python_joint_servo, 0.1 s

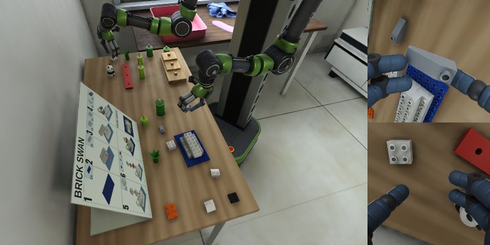R joints 46 13 93 -28 -76 -136, 402 -622 832, 0 0 -100, 1 100 0, 43, tips 0 -31 145, 12 30 147, -12 30 147. L joints -29 5 102 7 -111 11, 493 -22 827, 50 -27 -82, -79 24 -56, 37, tips 0 28 129, 12 -29 131, -12 -24 129. Torso joints 616. Base. Camera 994 325 1464, -53 -38 -76, -61 80 2
right.servo_j([0.798, 0.224, 1.619, -0.485, -1.333, -2.366])
right.gripper.move(0.043)
right.move_thumb(0.000, -0.031, 0.145)
right.move_index(0.012, 0.030, 0.147)
right.move_middle(-0.012, 0.030, 0.147)
left.servo_j([-0.508, 0.079, 1.784, 0.118, -1.940, 0.184])
left.gripper.move(0.037)
left.move_thumb(0.000, 0.028, 0.129)
left.move_index(0.012, -0.029, 0.131)
left.move_middle(-0.012, -0.024, 0.129)
torso.move(0.616)
base.move(0.000, 0.000, 0.000)

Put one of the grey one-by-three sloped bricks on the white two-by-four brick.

right.gripper.move(0.044)
left.servo_j([-0.482, 0.150, 1.718, -0.223, -1.939, -0.404])
left.gripper.move(0.021)
left.move_thumb(0.000, 0.021, 0.127)
left.move_index(0.012, -0.020, 0.128)
left.move_middle(-0.012, -0.021, 0.129)
